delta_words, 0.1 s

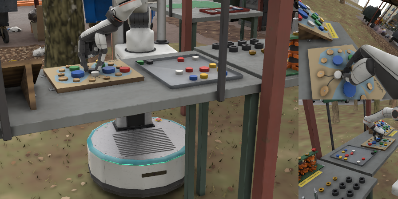R -231 441 1545, -8 98 -18, -92 0 40, 15, tips 21 41 177, 21 92 179, 9 64 89, -14 60 80, -31 60 72. Camera 483, -1 35 94, 100 1 0

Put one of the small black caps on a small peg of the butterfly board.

R right 3 up 11 ccw 2 open 6t500495500i499506500m500499503r500500502l500499502
